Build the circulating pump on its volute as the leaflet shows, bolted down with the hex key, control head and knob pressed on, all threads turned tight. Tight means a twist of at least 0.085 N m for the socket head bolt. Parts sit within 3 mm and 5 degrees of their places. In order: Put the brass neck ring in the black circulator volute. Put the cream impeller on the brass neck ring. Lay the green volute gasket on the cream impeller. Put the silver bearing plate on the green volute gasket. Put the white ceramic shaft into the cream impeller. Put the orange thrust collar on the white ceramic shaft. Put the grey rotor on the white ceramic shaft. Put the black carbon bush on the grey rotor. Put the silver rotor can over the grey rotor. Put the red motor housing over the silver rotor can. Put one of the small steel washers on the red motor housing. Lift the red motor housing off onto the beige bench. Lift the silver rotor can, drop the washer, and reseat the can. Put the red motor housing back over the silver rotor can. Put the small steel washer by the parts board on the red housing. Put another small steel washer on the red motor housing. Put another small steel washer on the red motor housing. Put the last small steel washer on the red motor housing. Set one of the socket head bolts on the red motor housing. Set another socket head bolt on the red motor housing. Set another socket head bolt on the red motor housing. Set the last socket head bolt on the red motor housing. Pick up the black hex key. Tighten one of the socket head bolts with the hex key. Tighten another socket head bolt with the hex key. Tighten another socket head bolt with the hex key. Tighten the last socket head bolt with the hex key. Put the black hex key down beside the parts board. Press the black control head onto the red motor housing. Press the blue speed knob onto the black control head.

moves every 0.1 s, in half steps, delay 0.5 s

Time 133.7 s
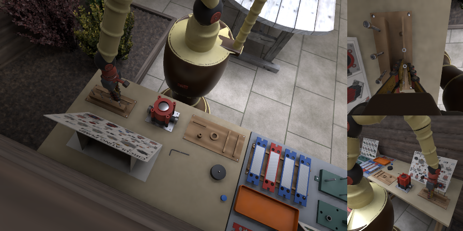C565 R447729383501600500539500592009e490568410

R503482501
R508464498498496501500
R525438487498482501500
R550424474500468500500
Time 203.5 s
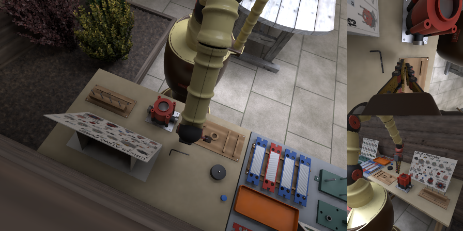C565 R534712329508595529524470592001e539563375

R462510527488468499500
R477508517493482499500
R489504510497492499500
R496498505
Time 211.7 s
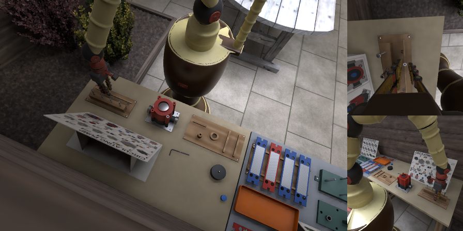C565 R435723388500600500539500592020e487566414

hold
R497508504
R493518504
R495524503
R498518501500500500500
R504510503
hold
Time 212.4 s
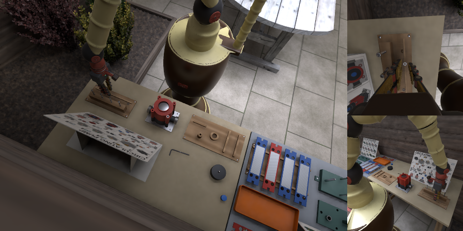C565 R435724388500600500539500592020e487566414

R503496501
R503496501500500500489
hold
hold
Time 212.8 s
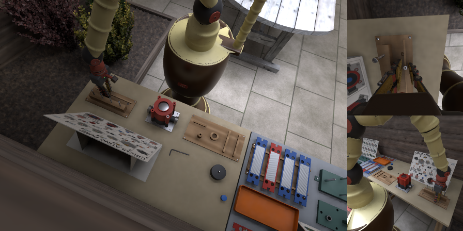C565 R434729388501600500539500592020e484570413

hold
hold
hold
hold
hold
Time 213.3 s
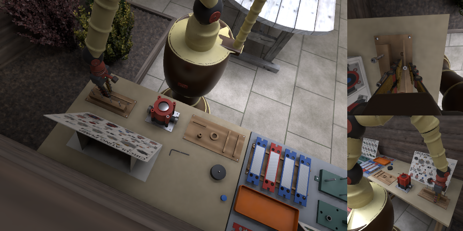C565 R434729388501600500539500592020e484570413

R503496501500500500497
hold
hold
hold
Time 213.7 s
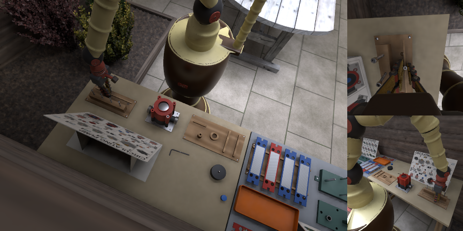C565 R434729388501600500539500592011e484570413

R504482500
R511464499
R538446491498506501500
R570436483500510500500
R594432477500514500500
R609434474500516500500
R615440473500516500500
R617444472501516497500
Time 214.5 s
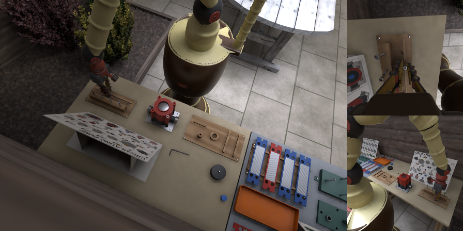C565 R435724388501600500539500592011e486568414

R618448471500518496500
R620450471499518498500
R620454471499518498500
R617460472500516496500
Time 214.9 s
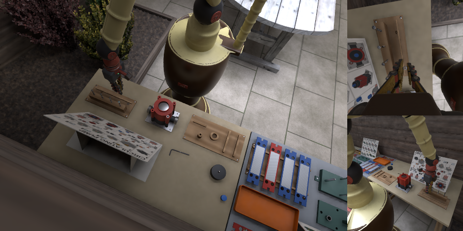C565 R455711383499600500549501587011e501556415

R602470475500514496500
R585480480498512496500
R556492486498510496500
R533500494
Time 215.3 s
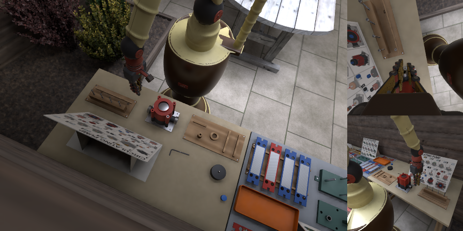C565 R479701377499600500559501581011e520546418

R512502498
hold
hold
hold
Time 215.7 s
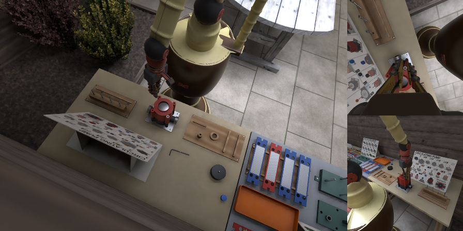C565 R499696372499600500567500575011e533541422

hold
hold
hold
R498498501
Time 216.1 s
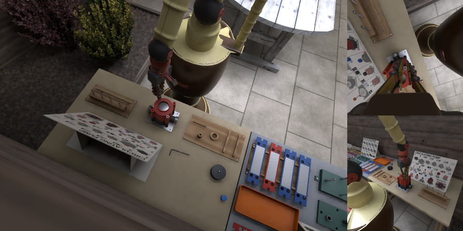C565 R501696371500600500568500574011e535541421

hold
hold
R499496503
hold
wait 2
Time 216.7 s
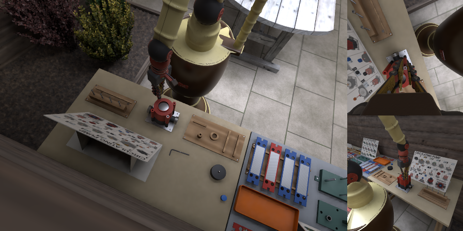C565 R501696371501600500568500574011e534541421

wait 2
R499500503
R499502503
R499506503
R499506503
R499508503
R501506502
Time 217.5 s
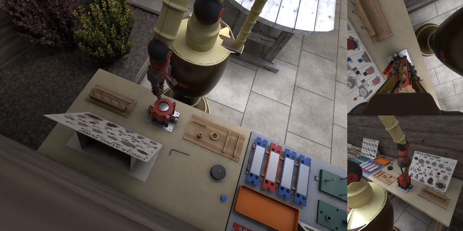C565 R501696371501600500568500574011e534541421

R501508502
R501508502
R499506503
R499504503
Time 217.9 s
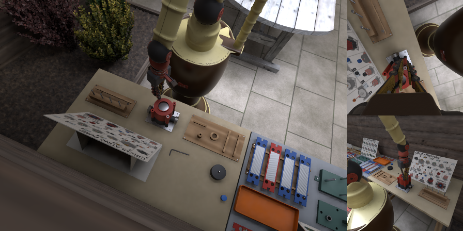C565 R501698371501600500568500574011e534542420

R499498503
hold
hold
hold
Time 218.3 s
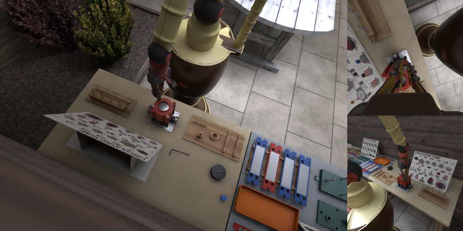C565 R501700371501600500568500574011e533543419

hold
hold
R501498502500500500505
hold
hold
R499498503
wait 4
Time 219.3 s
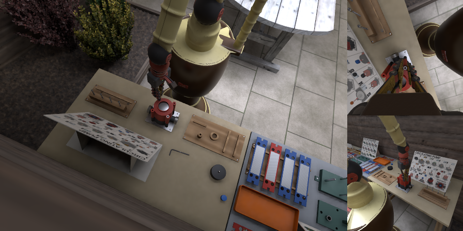C565 R501700371501600500568500574011e532543419

hold
hold
hold
R498484501
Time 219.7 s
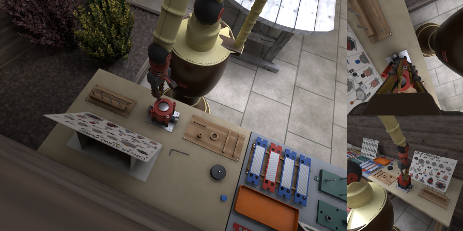C565 R501700371501600500568500574015e532543419

R496470502501496502500
R486466503501480502500
R475472504500460500534
R460482501500440500500
R450492499500426500500
R446500501502418499500
R445506502501416502500
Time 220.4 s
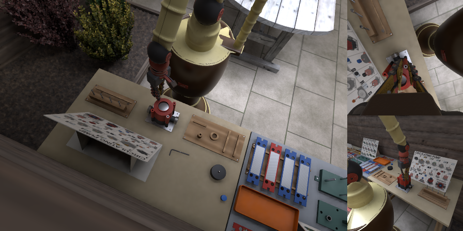C565 R501697371500600500567500574016e534542421

R446512504501416502500
R447518503501418502500
R446526501501418502500
R446536501499416503500
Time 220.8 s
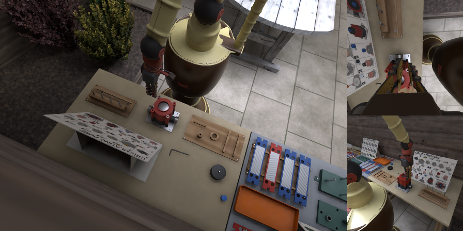C565 R493694371500600500533500594017e532541421

R446548501498418501500
R449558502501420502500
R456566503501430502500
R467566502499444503500
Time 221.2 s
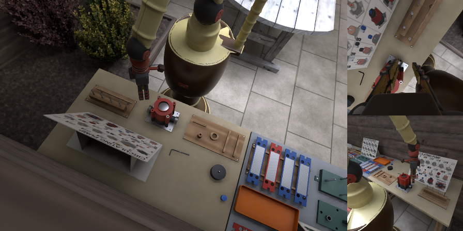C565 R482697371501600501474500596049e524544418

R479552502499462503500
R489534501499478503500
hold
R503502501
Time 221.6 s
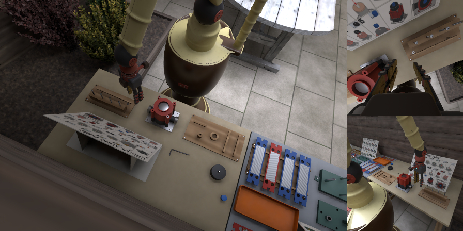C565 R471707371501600501424500565050e513551411

hold
hold
hold
hold
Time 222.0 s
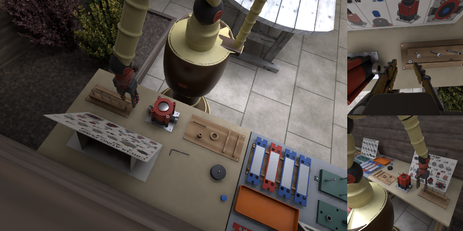C565 R465719371500600501408500540050e505558406

hold
hold
hold
hold
hold
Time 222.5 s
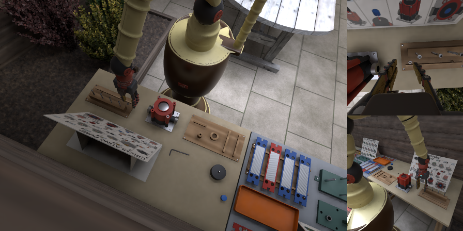C565 R465719371500600500408499539050e505559406

hold
R499506503
R497518504499498498500
R499530503
R501536502
R503530501
R501518502
R501506502
hold
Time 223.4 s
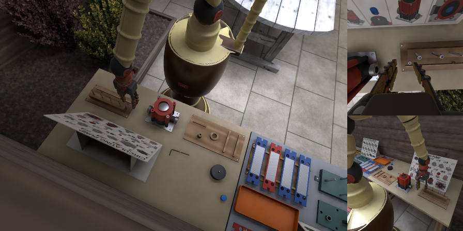C565 R464722371500600500408500538050e503560405

R503498501
hold
hold
hold
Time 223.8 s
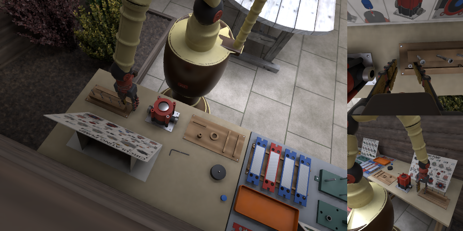C565 R464728371501600500408500538050e500565402

hold
R501500502
R501504502
R503506501
R503504501
R503496501
hold
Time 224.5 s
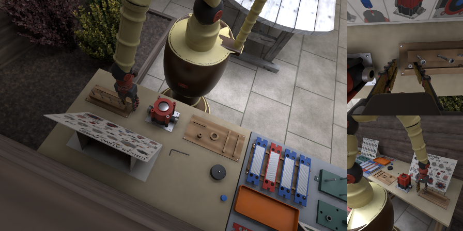C565 R464728371500600500408500538050e500565402

hold
hold
hold
hold
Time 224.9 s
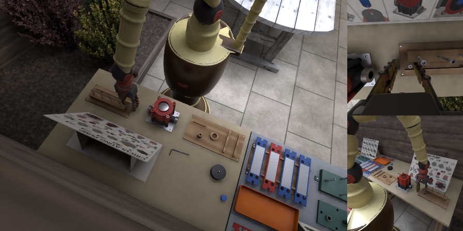C565 R464729371500600500408500539050e499566402

R503500501
R504500500
R509500500500502500500
R511500499
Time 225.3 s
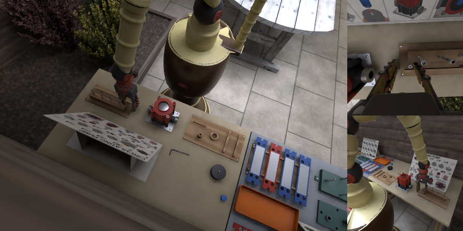C565 R464729371500600500408500538050e499566402

R511500499500500500500
R512500498
R514500497
R516500496
R516500496
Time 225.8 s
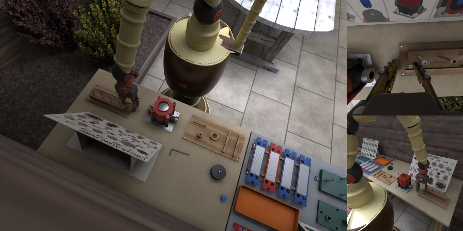C565 R465729371500600500408500539050e499566401

R516502496
R516502496
R519502497
R519502497
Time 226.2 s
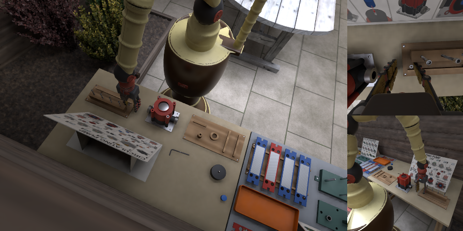C565 R467729370499600500408499539050e501565401

R516502496
R514502497
R511502499
hold
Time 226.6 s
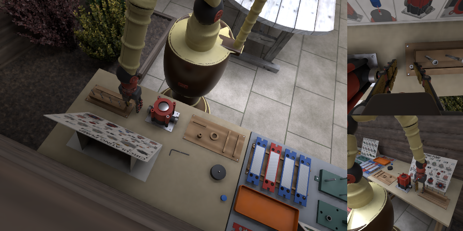C565 R469729369499600500408499539050e502565400

R504500500
R501496502500500500500
R499492503500500504466
R496490505507500517500
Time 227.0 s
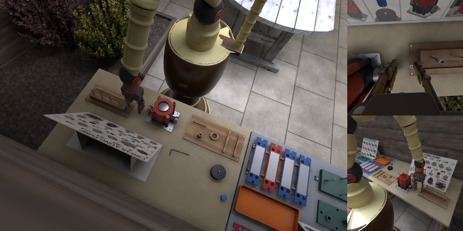C565 R472729368499600501408499539050e503565399

R493494504512500527500
R494496501514500535500
R492498502515500537500
R491496500511500535500
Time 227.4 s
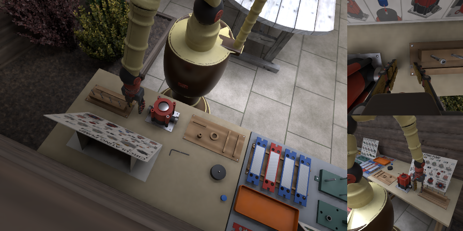C565 R472729368499600501408499539050e504565399

R492496502509500525500
R496494500505500513500
hold
hold
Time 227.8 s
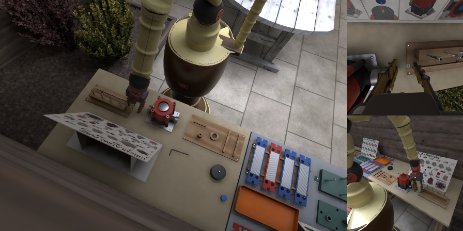C565 R471729369480598509410478538044e511566398

R499498503
hold
hold
hold
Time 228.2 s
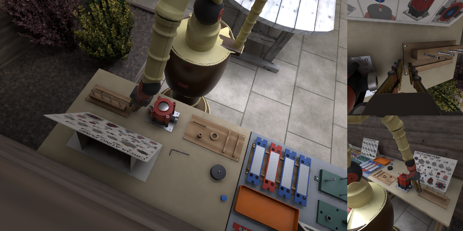C565 R470729369466593514414463536016e519571399

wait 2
R499500503
R497502504
R497506504
R499508503
R501508502
R501506502
R499496503
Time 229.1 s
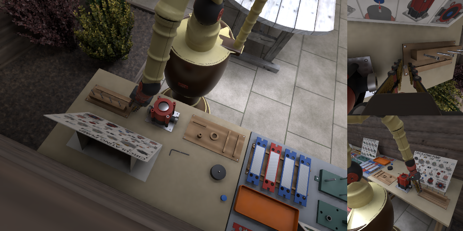C565 R469729369466593514414463536016e519571399

R499496503
hold
hold
hold
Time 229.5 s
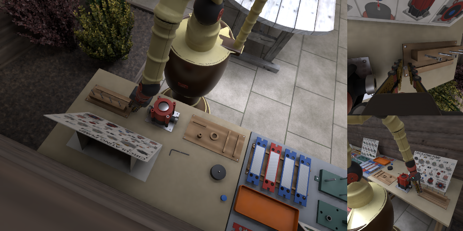C565 R469730369466593514414463536016e518572398

hold
hold
hold
hold
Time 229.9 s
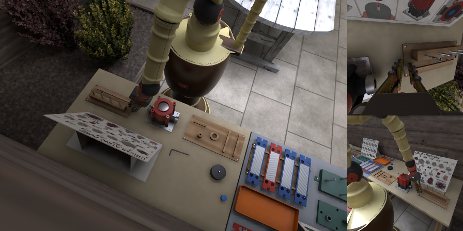C565 R469730369466593514414463536016e518572398

R498500501
R498502501498500501483
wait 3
R498500501500500500500
R501500502
hold
hold
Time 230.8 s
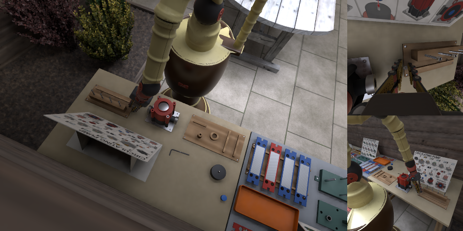C565 R469730369466593514414463536015e519572399

hold
hold
hold
hold
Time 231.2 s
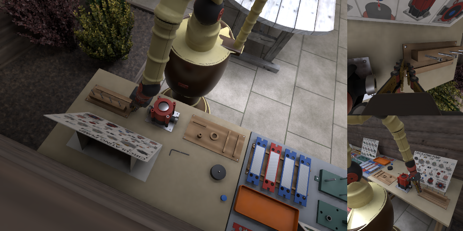C565 R469731369466593514414463536001e519572398

R499486503
R503470501
R511446499499496498500
R522426500498492496500
R540406495498484492500
R557398492498474488500
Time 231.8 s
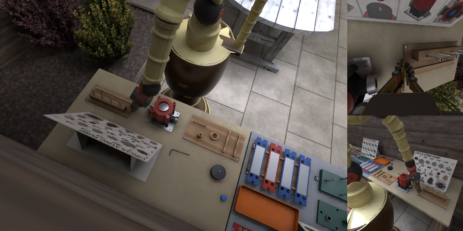C565 R469731369466593514414464536001e519572398

R573398489498468483500
R583406486499462480500
R593420483500458478500
R603434482500452475500
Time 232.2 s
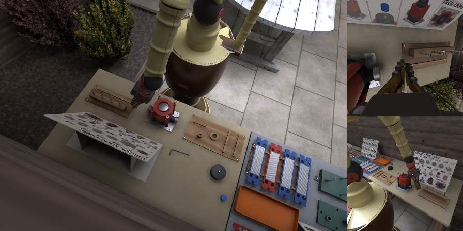C565 R472719368467594511413465533001e522564403

R612458481501448472500
R613484483503448471500
R596510485505456475500
R575526488503466480500
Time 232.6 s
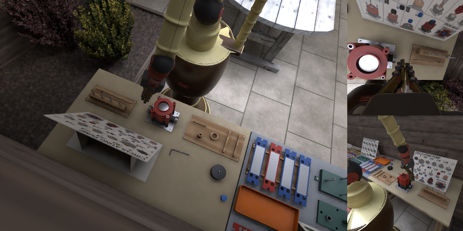C565 R488699366475597502404475511001e533547415

R548526493502476487500
R528518497501486493500
R512508501500494496500
hold
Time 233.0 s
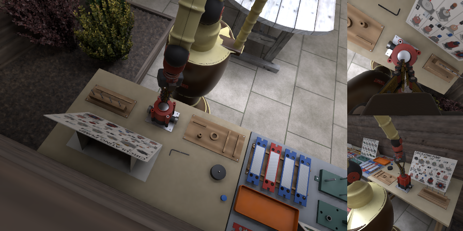C565 R510692362491600498403491477001e540539421

hold
hold
hold
hold
